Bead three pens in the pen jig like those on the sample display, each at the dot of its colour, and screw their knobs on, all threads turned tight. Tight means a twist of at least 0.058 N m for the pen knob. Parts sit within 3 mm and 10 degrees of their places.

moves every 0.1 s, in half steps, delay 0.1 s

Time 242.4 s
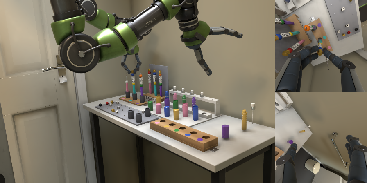C514 R567531483577558526561421495126t500425646i512574647m488574647e460519441 L488563624500600500400500491013t500516645i512486646m488486647e441484573

L498498497500504500500
L499498496500506500500i500504500m500505500
L498498497500506500500t500500501i500499500m500505500
L499498498500520500500t500501500i500499500m500505500
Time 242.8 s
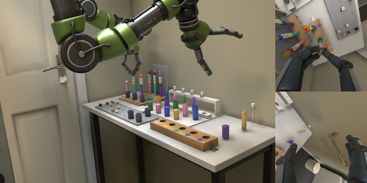C514 R567531483577558526561421495126t500425646i512574647m488574647e460519441 L488563624500600500400500494006t500512646i512488647m488490647e441484573

L498498501500544500500t500498499i500501499m500501499
L498498504499576498500t500494497i500505499m500502498
L498498504499606498500
L498498504502626499500t500496499i500504499m500502499
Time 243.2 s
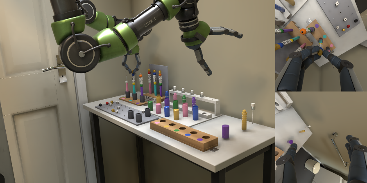C514 R567531483577558526561421495126t500425646i512574647m488574647e460519441 L489564625501600499404501528003t500511645i512488646m488493646e438490568

L499498503502636499500t500496499m500503499
L498498501503640501500t500495498i500504498
L498498501503642501500t500494498i500505498m500503499
L500498500503642501500i500506498m500504499
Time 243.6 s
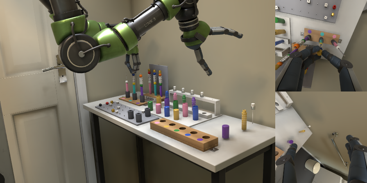C514 R567531483577558526561421495126t500425646i512574647m488574647e460519441 L489564625500600499451501587002t500510645i512489646m488493646e428502559

L500498500502642499500t500493497m500504498
L500498500502640499500i500507498
L500498500502640499500m500504498
L500496500503616498500
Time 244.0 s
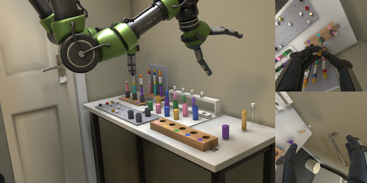C514 R567531483577558526561421495126t500425646i512574647m488574647e460519441 L490564625499600498528502596000t500509644i512489647m488494645e418508554

L501496502503576498500
hold
hold
L497498499
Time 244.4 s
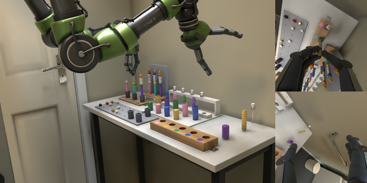C514 R567531483577558526561421495126t500425646i512574647m488574647e460519441 L490564625500600500558500582000t500509644i512489647m488494645e415510554

hold
L496498498499496498500t500495498i500505498m500503499
L496498498499480498500t500498499i500502499m500501499
L496498498500458500500t500501500i500499500m500499500
L496498498500420500500t500502500i500498500m500498500
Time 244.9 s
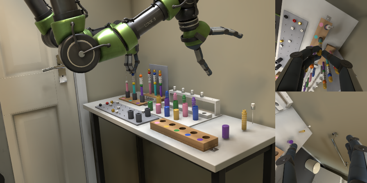C514 R567531483577558526561421495126t500425646i512574647m488574647e460519441 L490563625500600500556500583001t500509644i512489647m488494646e414510554

L494498499500388500500t500503500i500497500m500497500
L496498501500364500500t500503500i500497500m500497500
L496498501501354502500
L496496501501350502500
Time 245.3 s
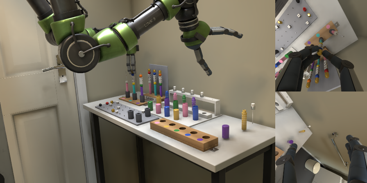C514 R567531483577558526561421495126t500425646i512574647m488574647e460519441 L489564625500600499506501600007t500512645i512486647m488491646e419508555

L496496498501350502500t500501500i500501500m500497500
L496496498501350502500t500502501i500501500m500496501
L495496496501352502500
L495496496499352503500
